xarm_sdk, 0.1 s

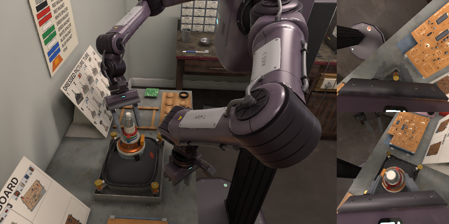R 428 87 234, -24 48 -84, 90 44 0, 60. L 254 283 159, 0 -1 -100, 76 66 -1, 38. Base. Camera 322 775 834, -3 -79 -61, -100 3 2
right.set_servo_cartesian([427.7, 87.3, 233.5, -179.9, -32.5, 116.2])
right.set_gripper_position(467)
left.set_servo_cartesian([253.8, 283.1, 159.4, -179.7, 0.2, 130.9])
left.set_gripper_position(292)
base.move(0.0, 0.0, 0.0)

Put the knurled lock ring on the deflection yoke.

right.set_servo_cartesian([439.6, 63.1, 238.8, -179.9, -32.6, 116.3])
left.set_servo_cartesian([253.8, 283.0, 159.4, -179.7, 0.2, 130.9])
base.move(0.0, 0.1, 0.0)
